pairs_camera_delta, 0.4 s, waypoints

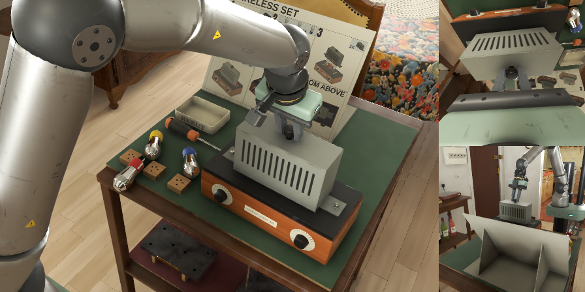R 138 -31 879, 17 52 84, -80 -42 42, 25. Camera 794, 3 -74 -67

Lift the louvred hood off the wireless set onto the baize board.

position x=+0 y=-3 z=-3 rotation rx=+0.0 ry=-0.4 rz=-0.3 grip=-25
